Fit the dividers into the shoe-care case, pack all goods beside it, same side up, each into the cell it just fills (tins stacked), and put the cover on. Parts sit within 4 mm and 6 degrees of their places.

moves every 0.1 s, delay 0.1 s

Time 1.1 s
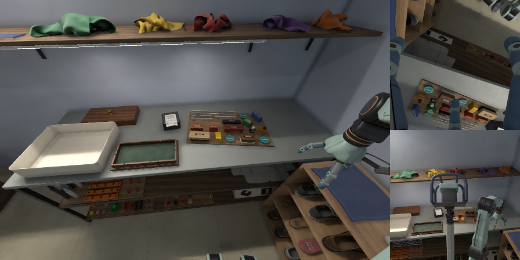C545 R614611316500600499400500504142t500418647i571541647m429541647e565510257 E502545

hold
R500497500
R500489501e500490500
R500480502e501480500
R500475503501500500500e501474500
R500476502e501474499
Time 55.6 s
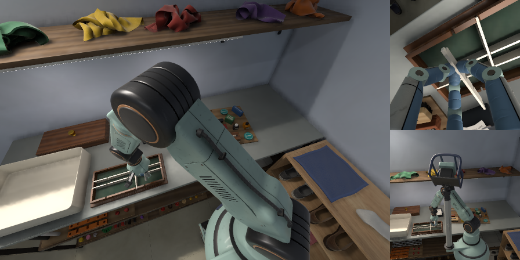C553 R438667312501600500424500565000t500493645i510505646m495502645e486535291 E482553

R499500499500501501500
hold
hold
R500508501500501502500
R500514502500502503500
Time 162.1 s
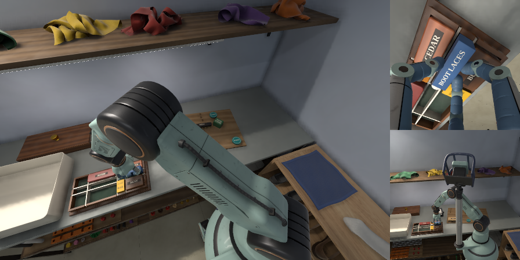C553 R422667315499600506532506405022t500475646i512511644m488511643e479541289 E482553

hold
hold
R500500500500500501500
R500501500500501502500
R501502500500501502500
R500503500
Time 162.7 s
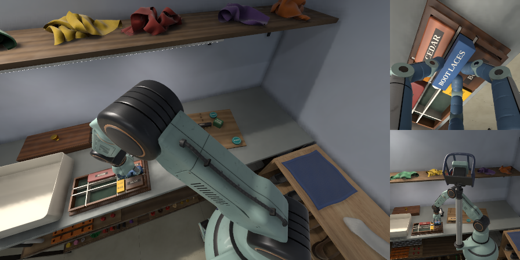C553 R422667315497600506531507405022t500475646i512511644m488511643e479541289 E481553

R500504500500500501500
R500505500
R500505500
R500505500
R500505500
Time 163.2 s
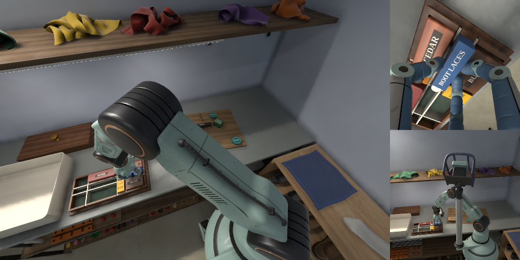C553 R422669315496600506531507405022t500475646i512511644m488511643e479541290 E481553

R499504500
R499503500
hold
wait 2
Rt500509497i498495498m502495498
Rt500504499i504499501m496498501
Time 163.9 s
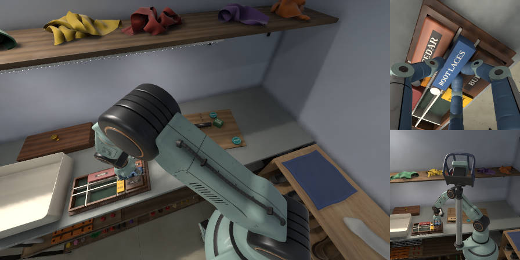C553 R422671315496600506531507405022t500475646i512511644m488511643e478543290 E481553

Rt500498500i511502503m489502503
Rt500496500i513504503m487504503
Ri512503502m488503502
Ri509503501m492502501
R500494500t500496500i511504501m495502500
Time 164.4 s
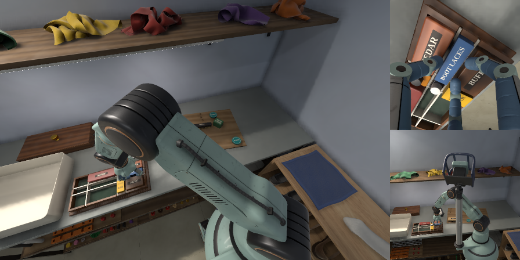C553 R422671315496600506531507405039t500471646i522514646m477514646e478543290 E481553

R500483500i510504501m497502500
R500474500i503502500m499501500
R501472500i498500500
R500479500
R500490500i497499500
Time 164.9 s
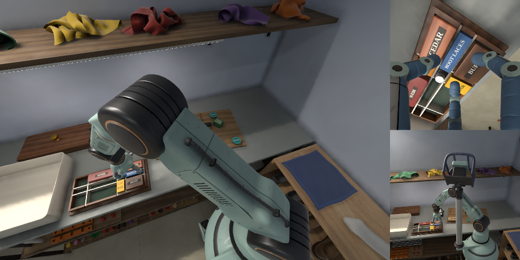C553 R422661315496600506531507405051t500467646i531517647m472516646e482537288 E481553

R500498500
hold
hold
R500506501499500499500t500504500i496497500m504498500
R500512503498500499500
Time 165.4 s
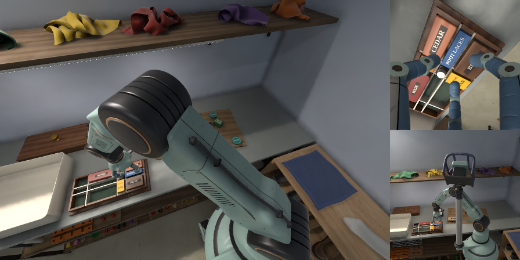C553 R422659315496600506531507405049t500468646i528516647m472516646e483536288 E482553

R499516504497500498500t500504500i496498500m504498500
R499517504497500498500t500504500i495498500m504498500
R499517504497500499500t500504500i496498500m504498500
R500513503498500499500t500504500i496497500m504498500
R500508502499500499500t500504500i496497500m504498500
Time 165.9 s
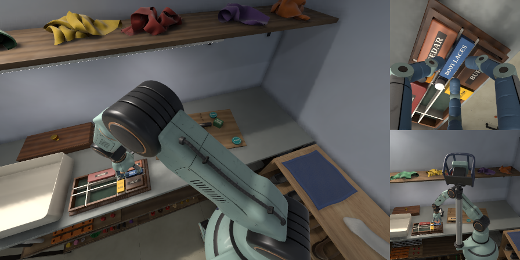C553 R422667316499600501531501405034t500475646i521512647m478513646e479542292 E481553

Rt500504500i496497500m504498500
Rt500504500i495498500m504498500
Rt500504500i495498500m504498500
Rt500504500i495498500m504498500
Rt500504500i495497500m504498500
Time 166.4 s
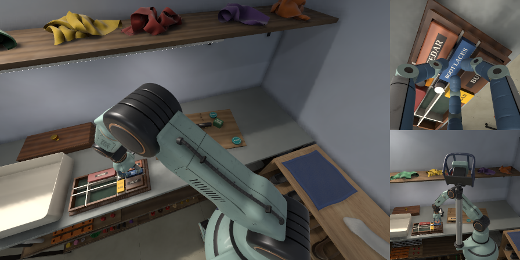C553 R422669317500600500531500405021t500481646i515509647m484510646e478544293 E481553

Rt500504500i495497500m504497500
Rt500504500i495497499m504497500
Rt500504500i495497499m504497500
Rt500504500i496497500m504498500
Rt500504500i496498500m504498500
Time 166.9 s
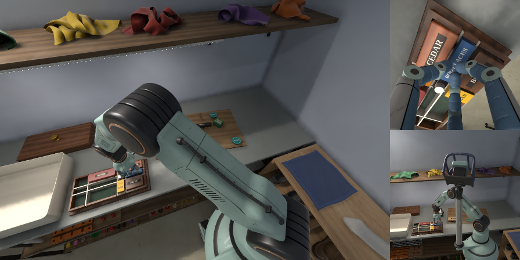C553 R422669317500600500531500405007t500487646i508505646m489506647e478544293 E481553

R500501500t500504500i496498500m504498500
R500503500t500504500i497498500m505497500
R500504500t500505500
R500504500t500505500
R500503500t500504498i493496496m507496496
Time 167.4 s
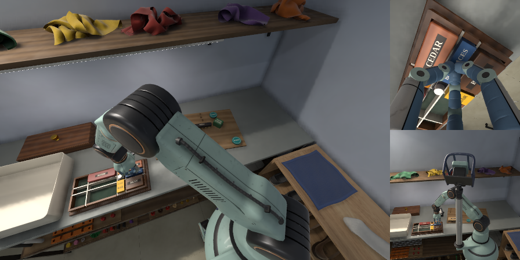C553 R422670317500600500531500405000t500492647i506504648m493504648e478545293 E481553

R500503500t500505497m508496496
R500503500
R500504500m507496496
R500506500
R500507500
R500500500
hold
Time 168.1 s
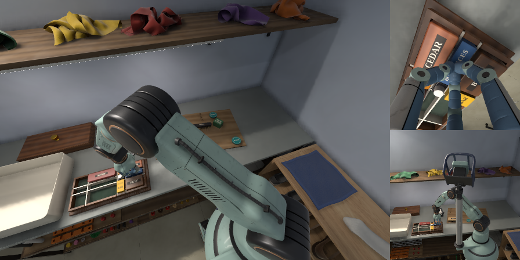C553 R421671317500600500531500405000t500492647i506503647m494503647e477546293 E481553

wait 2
Rt500504498i494496497m506496497
hold
R500500500
R501491498501500501500t500501498i498499497m502498497
R501479496503500502500t500495499i505503499m496502499
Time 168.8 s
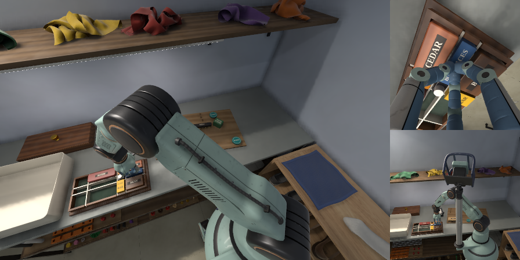C553 R422671317500600500531500405000t500492647i506503648m493503648e478545293 E481553

R502473495504500502500t500490499i510506499m491505499
R502474495504500502500t500491500i510506500m491506500
R500483497
R499494499i503502500
hold
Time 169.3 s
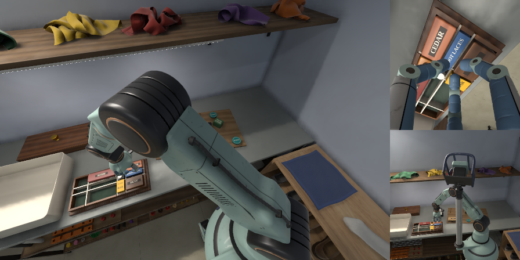C553 R422659315496600506531507405020t500482646i516509646m485508646e483536288 E481553

R500500500
R501500500t500495500i504503500m496503500
R506500507500502500500t500483500i515509500m486509500
R514501515500505500500t500478500i519511500m481511500
R525502527499510501500
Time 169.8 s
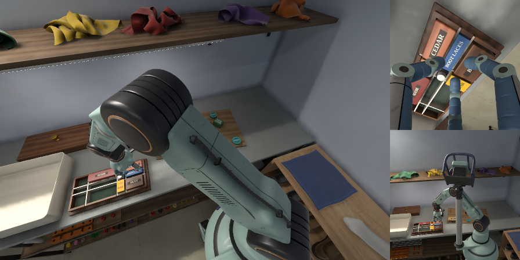C553 R424659317497600506529507404041t500470647i525514646m476514647e484536289 E481553

R534502538499514501500
R540502543499515500500
R541502544499516500500
R541502544499516500500
R541502545499516500500
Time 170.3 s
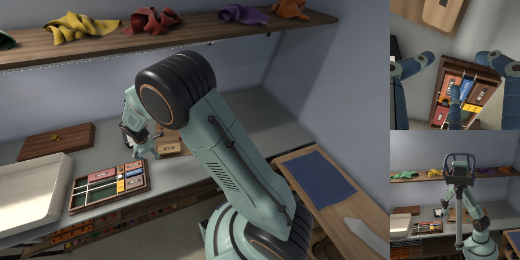C553 R444660338497600505502505400067t500458646i536521646m464521647e493533299 E481553

R542502545499516500500
R542502545499516500500
R541502544499516500500
R541502544500516499500
R541502544500516499500
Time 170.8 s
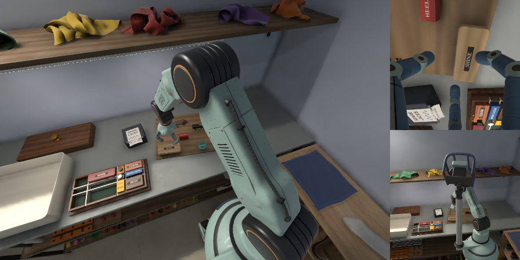C553 R467661363497600503471502404067t500458646i536521646m464521647e505535313 E482553

R540502544499516500500
R540502544499516500500
R541502545500516499500
R542502546500517499500
R541502544500516500500
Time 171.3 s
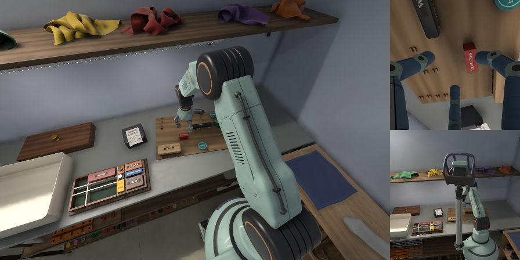C553 R489662388499600502443501418067t500458646i536521646m464521647e516541325 E481553

R541502543500516500500
R541502544500516499500
R541502545499516499500
R542502545499516500500
R540502543500515500500
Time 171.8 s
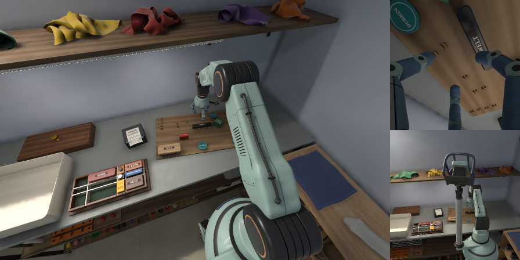C553 R512663412499600500421499439067t500458646i536521646m464521647e528555338 E482553

R539502542501515499500
R529502532501512499500
R519501522500508500500
R509500512500504500500
R503500503
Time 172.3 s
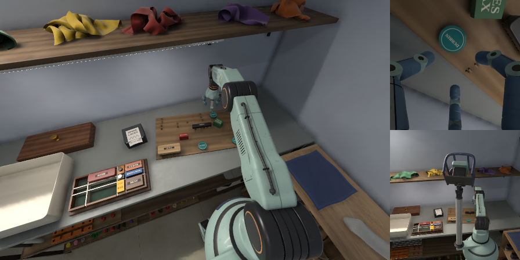C553 R528664429500600499409499458067t500458646i536521646m464521647e537576347 E482553

hold
hold
R506510496
R511522492
R511532492
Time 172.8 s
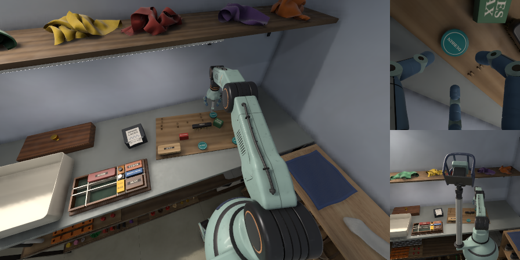C553 R530667428500600499409500458067t500458646i536521646m464521647e538576347 E482553

R508537494
R505532497
R502521499
R500510500
R500503500
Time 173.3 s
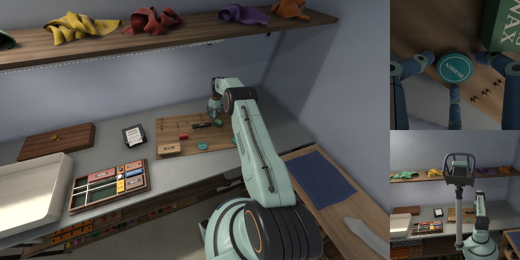C553 R533682426500600499409500458067t500458646i536521646m464521647e540582348 E481553

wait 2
R499500500
Rt500505500i496498500m504497500
R499500501
Rt500505500i496498500m505498500
R500500500t500505500i496498500m505498500
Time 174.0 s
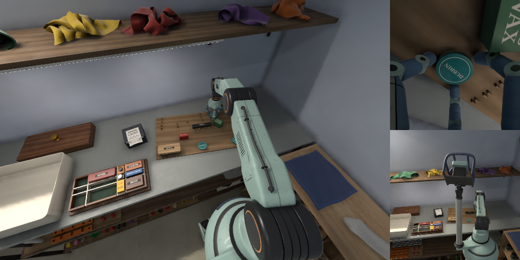C553 R533682426500600499409500458061t500462646i534520646m466519647e540583348 E481553

Rt500504500i496498500m505498500
Rt500505500i496498500m505497500
Rt500502499i498498499m503498499
Rt500506498i492495497m509495497
Rt500511496i486491495m514491494
Rt500512496i484491495m515491494
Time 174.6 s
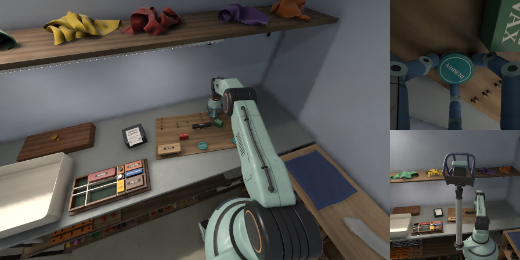C553 R533682426500600499409500458052t500466646i530518646m471517647e539583348 E481553

R500498500
R500489500
R499478499i485491495
R497466497
R491463491500501500500
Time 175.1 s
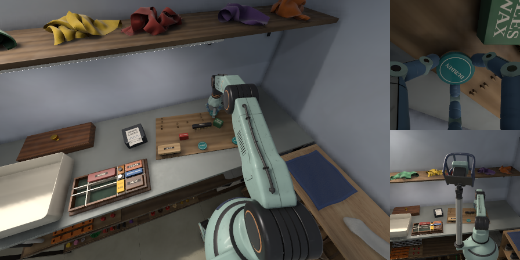C553 R532676426500600500409500458051t500467646i530517646m472516646e539579347 E481553

R476474478500502500500
R461490464500503500500
R453498457500504500500
R452499455499504500500
R454500456499503500500
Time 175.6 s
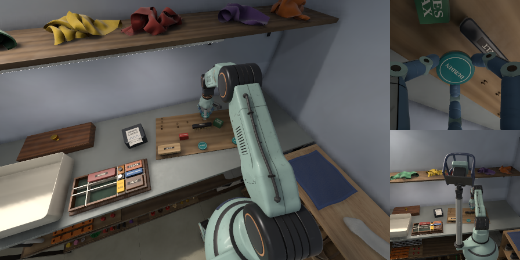C553 R515667410500600501407500463051t500467646i530517646m472516646e531557340 E482553

R453500456499503500500
R453500456499504500500
R452500455499504500500
R452500455499504501500
R452499456499504501500
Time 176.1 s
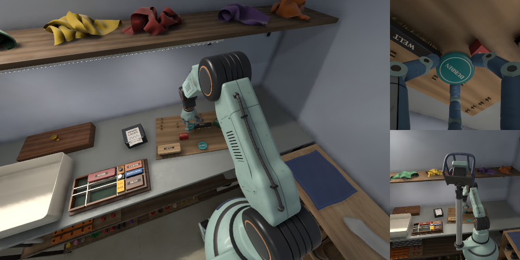C553 R489667385501600500405501469051t500467646i530517646m472516646e517545329 E481553

R453500456500503500500
R454500457500503500500
R452500456499504501500
R452500455499504501500
R453500455499503501500
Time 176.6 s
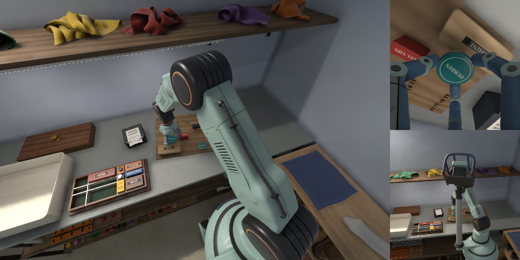C553 R463667361500600500403500476051t500467646i530517646m472516646e503540317 E481553

R454499456499503500500
R453500456499504500500
R453500457500504501500
R453500456500503501500
R454500456499503501500
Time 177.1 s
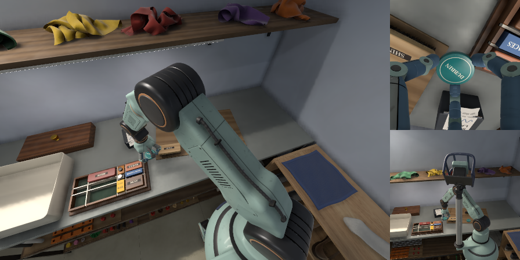C553 R437667336500600501401501483051t500467646i530517646m472516646e489541304 E482553

R454500457499504501500
R453499456499504500500
R453500456499503500500
R453500457500503501500
R455500458500503501500
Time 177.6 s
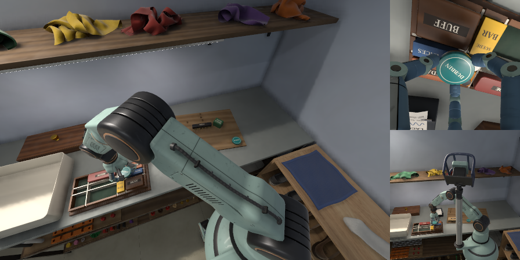C553 R412667312501600500401501489051t500467646i530517646m472516646e475547291 E481553

R459500460499503500500
R468500469499503501500
R477500479500502501500
R488499489
hold
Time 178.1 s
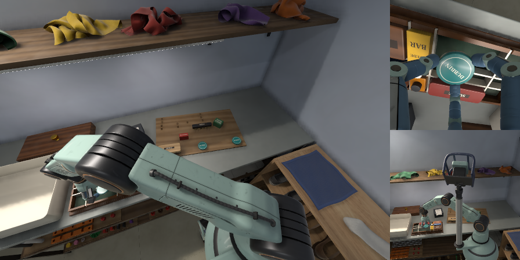C553 R394667295501600500400501494051t500467646i530517646m472516646e466557280 E481553

R500500500
hold
hold
B500504500
B500510500
B500517500
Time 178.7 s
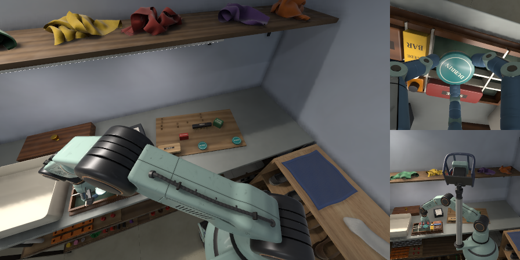C553 R393667295500600500400500494051t500467646i530517646m472516646e465557279 E481553

B499524500
B499529500
Ri486490495m514493495 B499532500
B500532500
B500532500
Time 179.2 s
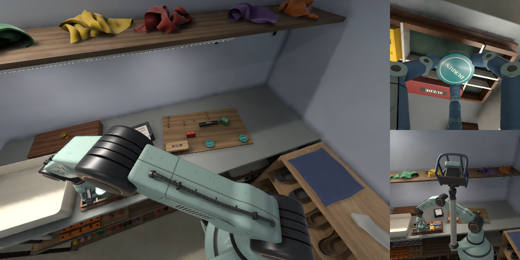C553 R393667295500600500400500494051t500467646i530517646m472517646e465557279 E481553

B500530500
B499526499
B499521499
B500515500
B500508501
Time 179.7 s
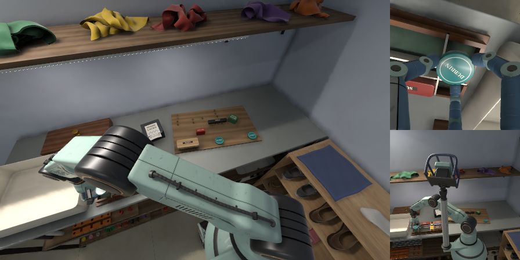C553 R394667295500600500400500494051t500466646i530517646m472517646e466557279 E482553

hold
hold
hold
hold
hold
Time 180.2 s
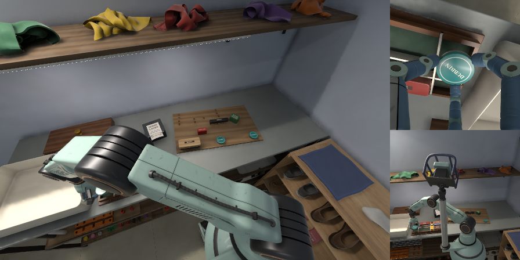C553 R393667295500600500400500494051t500466646i530517646m472517646e465557279 E481553

hold
hold
R501506501499500499500i485491495m513491496
R501512501
R501515501499500499500
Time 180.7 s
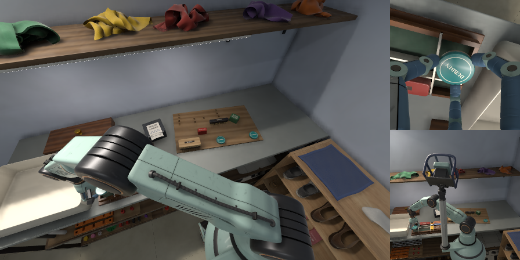C553 R393668295501600499400501494051t500466646i530517646m472517646e465558280 E481553

R500514501
R500508501
R500502500
hold
hold
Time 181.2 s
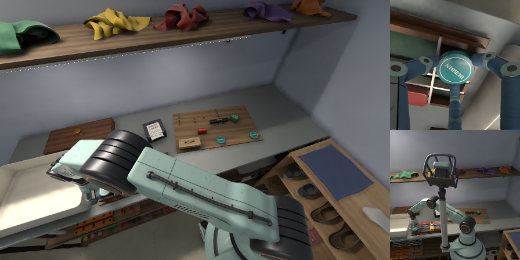C553 R394673295502600498400502494051t500466646i530517646m471516646e464562280 E481553

R500500500
R500501500
R500502500
R500502500
R500503500
R500503500
R500503500
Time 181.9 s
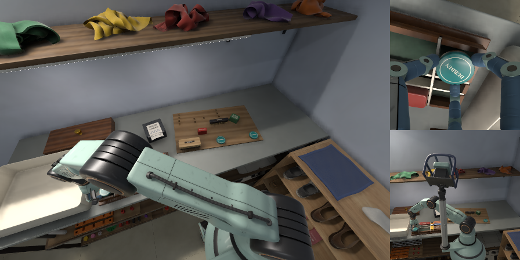C553 R394674295502600499400501494051t500466646i530517646m471516646e463563280 E481553

Rm514492495
hold
hold
Rt500506499i492495498m507496498
Rt500499500i499500500m500499500
Rt500498500i502501500m498501500
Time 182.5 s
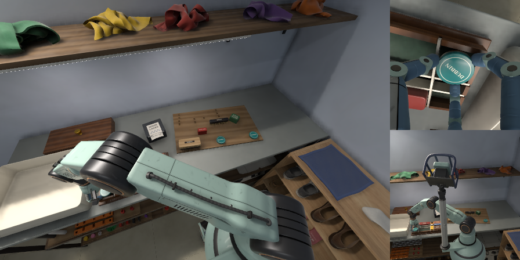C553 R394675295502600499400501494052t500466646i530517646m471516646e463563280 E481553

Rt500498500i502501500m498501500
hold
hold
R500493500t500496500i504503500m495503500
R500482500
